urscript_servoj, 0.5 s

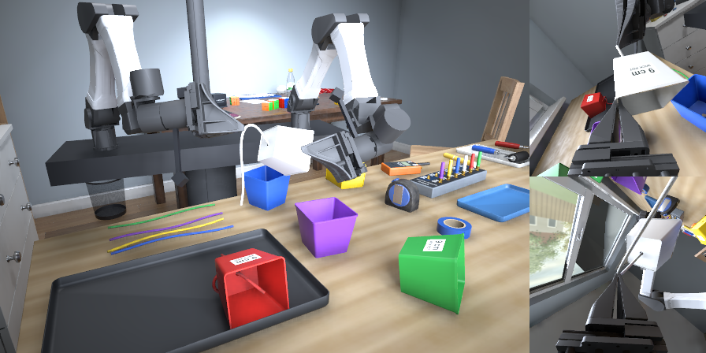R joints 24 30 131 -81 46 -14, 471 3 219, 37 92 12, -85 38 -35, 2. L joints -1 43 110 -18 14 111, 494 135 171, 20 -97 -17, -90 -11 -43, 1. Camera 1145 -143 364, -90 26 -34, 29 96 -3
servoj([0.4153, 0.5290, 2.2782, -1.4069, 0.7994, -0.2450]) # right
rq_move(248) # right
servoj([-0.0235, 0.7504, 1.9184, -0.3228, 0.2453, 1.9299]) # left
rq_move(252) # left

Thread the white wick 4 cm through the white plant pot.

rq_move(255) # right
rq_move(255) # left
